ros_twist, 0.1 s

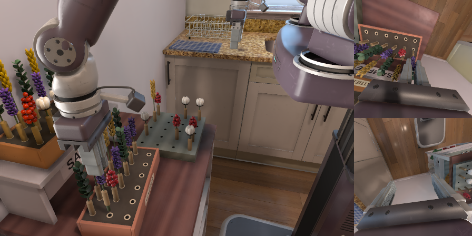R 285 -299 248, 0 0 -100, 0 100 0, 94. L 446 427 196, -1 -1 -100, -19 98 -1, 12. Base. Camera 196 694 511, 27 -80 -54, -95 -32 -1

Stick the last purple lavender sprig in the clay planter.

right_twist: {linear: {x: 0.000, y: 0.000, z: 0.000}, angular: {x: 0.00, y: 0.00, z: 0.00}}
right_gripper: {position: 0.094}
left_twist: {linear: {x: 0.004, y: 0.001, z: -0.013}, angular: {x: 0.00, y: 0.00, z: 0.00}}
left_gripper: {position: 0.010}
cmd_vel: {linear: {x: 0.000, y: 0.000}, angular: {z: 0.00}}
